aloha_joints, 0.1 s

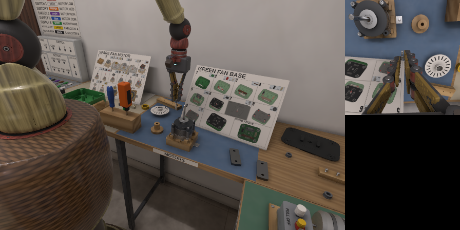R joints 31 11 38 95 1 36 -26, 476 -265 163, 1 1 -100, 11 99 1, 8. Torso joints 287. Base. Camera -242 -489 484, 83 28 -48, 33 -94 3
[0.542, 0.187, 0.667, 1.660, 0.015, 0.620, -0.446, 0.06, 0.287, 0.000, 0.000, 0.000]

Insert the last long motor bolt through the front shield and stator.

[0.616, 0.154, 0.675, 1.697, -0.002, 0.615, -0.508, 0.04, 0.287, 0.000, 0.000, 0.000]
